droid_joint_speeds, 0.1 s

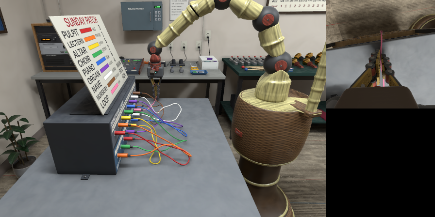R joints 30 24 29 78 -1 49 87, 582 -319 33, -2 -1 -100, -90 43 1, 2. Torso joints 183. Base. Camera 897 823 494, -27 -87 -42, -95 30 -1

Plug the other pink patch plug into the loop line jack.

[-0.01, 0.01, 0.00, 0.00, 0.00, -0.01, 0.01, 1.00, 0.000, 0.000, 0.000, 0.00]
